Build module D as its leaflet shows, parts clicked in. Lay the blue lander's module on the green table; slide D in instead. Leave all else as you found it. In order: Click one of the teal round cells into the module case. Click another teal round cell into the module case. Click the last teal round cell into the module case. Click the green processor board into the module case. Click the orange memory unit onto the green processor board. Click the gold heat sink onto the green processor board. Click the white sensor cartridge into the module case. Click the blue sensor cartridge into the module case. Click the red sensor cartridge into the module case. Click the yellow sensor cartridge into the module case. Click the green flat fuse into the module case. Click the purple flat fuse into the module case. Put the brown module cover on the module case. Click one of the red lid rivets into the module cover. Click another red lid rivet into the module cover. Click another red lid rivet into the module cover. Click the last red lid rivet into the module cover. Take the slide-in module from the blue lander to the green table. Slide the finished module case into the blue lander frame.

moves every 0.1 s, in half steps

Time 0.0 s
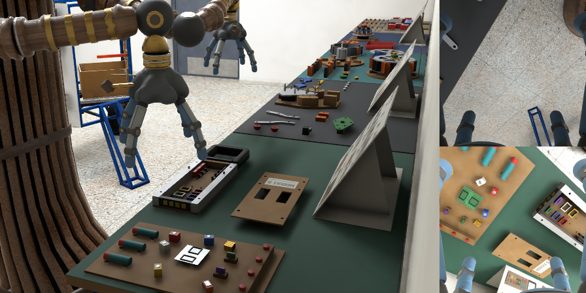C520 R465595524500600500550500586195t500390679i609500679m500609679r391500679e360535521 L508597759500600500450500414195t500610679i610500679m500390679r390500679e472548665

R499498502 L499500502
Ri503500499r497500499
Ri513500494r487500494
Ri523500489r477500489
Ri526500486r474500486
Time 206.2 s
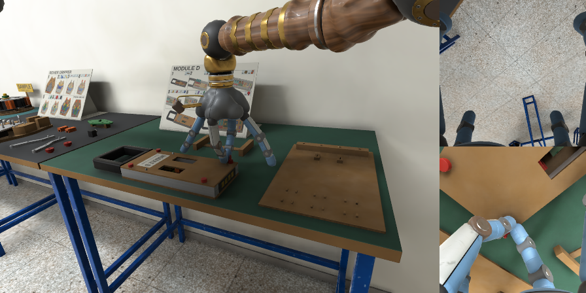C521 R504566402500600500543500590000t500493679i630500670m500507679r377500674e558486314 L229525451500600500591500459195t500610679i610500679m500390679r390500679e333454454

R499472497r506500503
R499470497i499500501e507486508
R502472497500498500500i496500503r503500501e508484509
R504478498500496500500i495500503r502500501e507486508
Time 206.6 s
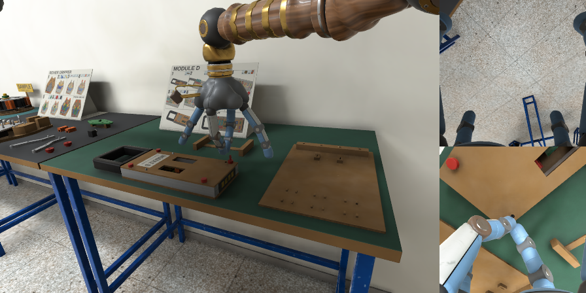C521 R503561402500600500543500590000t500493678i630500670m500507679r383500676e560483314 L229525450500600500591500459195t500610679i610500679m500390679r390500679e333454454

R504486498500488500500i499500501
R505494498500480500500t500506497i499500500m500491495r504500502
R507498499500472500500t500502499i502500499m500496498r498500499
R510500499500468500500i504500497r492500496
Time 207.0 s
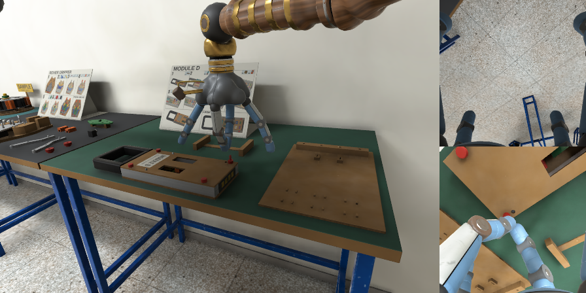C521 R504558402500600500532500595000t500493679i626500673m500507679r386500678e561480315 L229525450500600500591500459195t500610679i610500679m500390679r390500679e333454454

R511500497500466500500t500502498m500497497r488500494
R511500497500466500500i507500495r489500494
R511500497500466500500i510500493r492500495
R510500499501466503500m500496498r495500497e511472509
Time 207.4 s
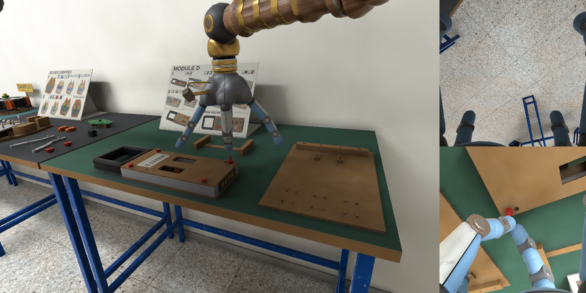C521 R507558403501600500503500600000t500492678i632500669m500508678r373500671e564475316 L229525450500600500591500459195t500610679i610500679m500390679r390500679e333454454

R510500499501466503500t500502499r496500498
R511500497500466500500
R513500498500466500500i501500499m500496498
R510500499500468500500
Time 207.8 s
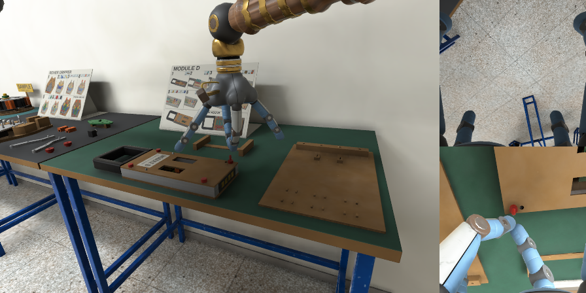C521 R509559403500600500476500597000t500492678i637500666m500508678r369500669e566469317 L229525450500600500591500459195t500610679i610500679m500390679r390500679e333454454

R510498499500468500500
R510498499500470500500
R506500497500478500500m500497498
R505500496500486500500
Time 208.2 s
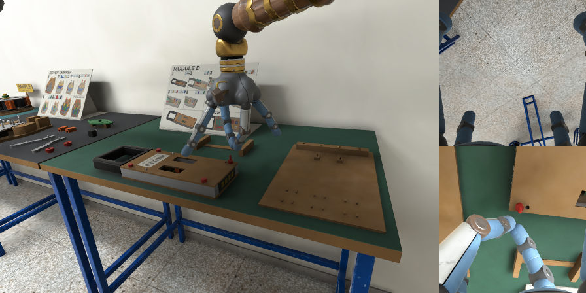C521 R511559403500600500455500589000t500492678i634500668m500508678r369500669e567465318 L229525450500600500591500459195t500610679i610500679m500390679r390500679e333454454

hold
R501500498502498501500
hold
hold
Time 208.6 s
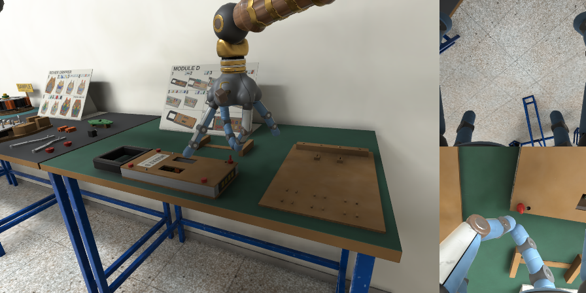C521 R511559403500600500452500588000t500492678i634500668m500508678r369500669e568465318 L229525450500600500591500459195t500610679i610500679m500390679r390500679e333454454

hold
R501510498
R502520497
R502522497e496506507
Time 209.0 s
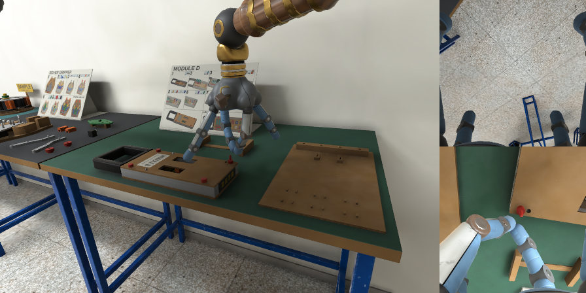C521 R511562403499600500452500588000t500492678i634500668m500508678r369500669e567466318 L229525450500600500591500459195t500610679i610500679m500390679r390500679e333454454

R500520496
R494512494
R491504492
R489500491
